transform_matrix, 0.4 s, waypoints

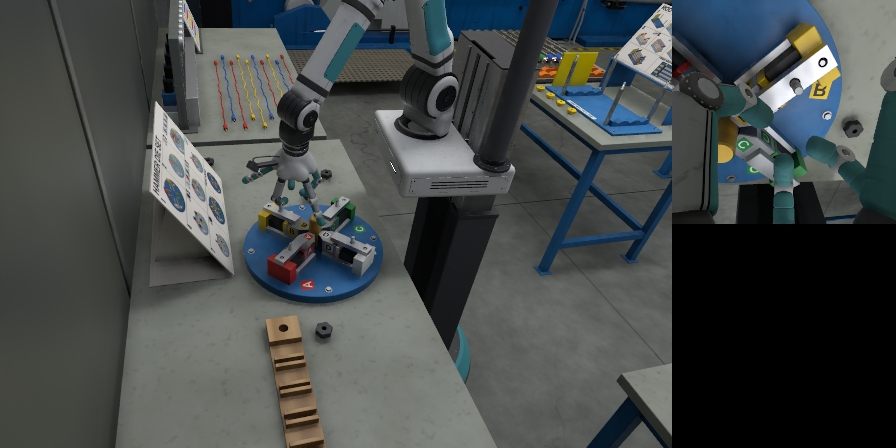R 417 135 141, 2 -15 -99, -65 -75 10, 38, tips 0 -27 132, 113 -37 129, 16 21 132, -16 22 133, -111 -36 131. Base. Camera 520 1104 835, -18 -76 -62, -98 16 8
matrix: 0.759 -0.651 0.024 0.417 -0.641 -0.752 -0.152 0.135 0.117 0.100 -0.988 0.141; gripper: 0.038; thumb: 0.000 -0.027 0.132; index: 0.113 -0.037 0.129; middle: 0.016 0.021 0.132; ring: -0.016 0.022 0.133; little: -0.111 -0.036 0.131
base: 0.000 0.000 0.000

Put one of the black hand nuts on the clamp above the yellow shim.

matrix: 0.759 -0.651 0.019 0.418 -0.641 -0.752 -0.155 0.135 0.115 0.105 -0.988 0.159; gripper: 0.039; thumb: 0.000 -0.028 0.132; ring: -0.017 0.022 0.133; little: -0.113 -0.037 0.129
